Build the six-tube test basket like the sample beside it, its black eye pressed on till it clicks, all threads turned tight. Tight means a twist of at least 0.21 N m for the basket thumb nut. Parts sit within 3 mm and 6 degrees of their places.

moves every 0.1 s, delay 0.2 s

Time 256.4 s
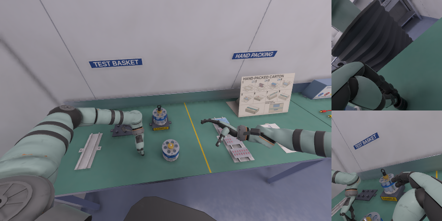C544 R546599321409534477476500597081t512476595i518603595m503604597e621541259 L463646322505599486467514593000t512467604i519459605m506459605e411564313

L501484499500499500500
L508478500500494500500
L517474500500488500500
L523471500500484500500i499505498m498508495
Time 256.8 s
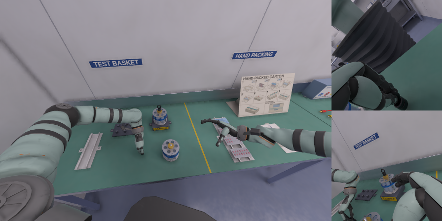C544 R546599321409534477476500597081t512476595i518603595m503604597e621541259 L464642322505599487465514593000t512466604i520458605m506458606e410562313

L526471500500482500500
L527472500500481500500e495493498
L527472500500481499500
L527473500500481499500
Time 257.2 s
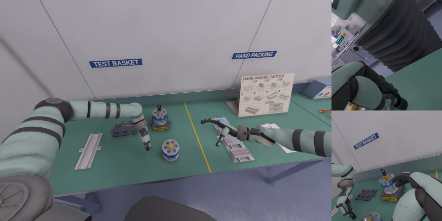C544 R546599321409534477476500597081t512476595i518603595m503604597e621541259 L474630323507599489443513581000t512467605i520459605m504459606e407556313

L527474500500481499500
L527477500500481499500
L527481501500481500500
L528485501500481500500
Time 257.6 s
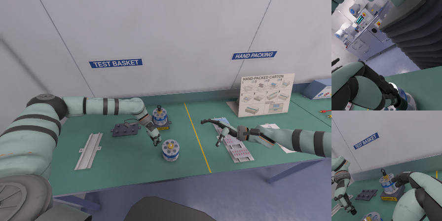C544 R546599321409534477476500597081t512476595i518603595m503604597e621542259 L486619323511599492422514562000t512467605i520459605m504459605e406552313

L527490500500481499500e510490506
L526494500500482499500
L524496499500483500500
L519499499500487500500
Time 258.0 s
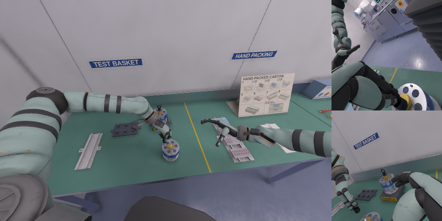C544 R546599321409534477476500597081t512476595i518603595m503604597e621541259 L499614324513599495408514537000t512467605i520459605m504459605e409547314

L511503499500493499500
L505503499500497499500
hold
hold
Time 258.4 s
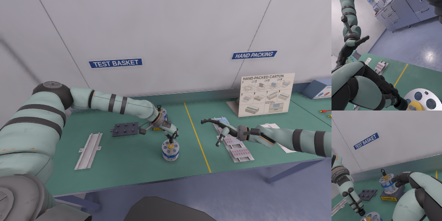C544 R546599321409534477476500597081t512476595i518603595m503604597e621541259 L506614324514599496403514521000t512467605i520459605m504459605e413543317

hold
L498501498501502499500
L497503497501504497500
L496504497500506496500
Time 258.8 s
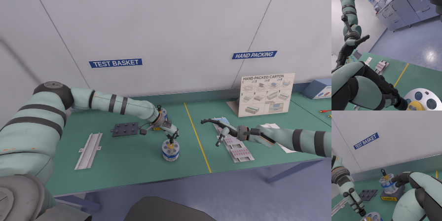C544 R546599321409534477476500597081t512476595i518603595m503604597e621541259 L506615324514599496403514521000t512467605i520459605m504459605e414544317

L496504497499506496500
L497504497499504498500
L499505498500502499500
L500505499
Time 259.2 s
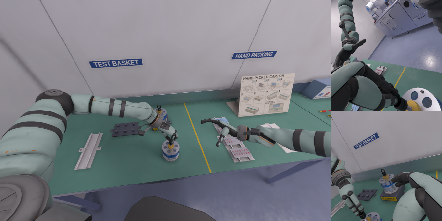C544 R546599321409534477476500597081t512476595i518603595m503604597e621541259 L505617323519598495406520529000t512467605i520459605m504459605e411550316

L500504499
L500502498
hold
hold
